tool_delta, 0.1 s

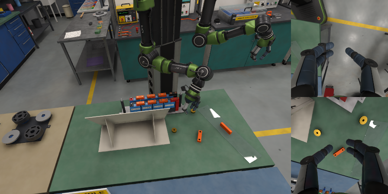R 206 717 632, 1 100 1, 80 -1 59, 34, tips 0 -26 145, 12 25 146, -12 25 146. L 692 593 940, 0 100 0, 99 0 16, 29, tips 0 24 145, 12 -22 146, -12 -22 146. Base. Camera 859, -5 69 73, 100 7 0

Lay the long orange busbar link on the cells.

R470496508499493526501t500500500i500500500m500500500 Lt500500500i500500500m500500500 B500500500
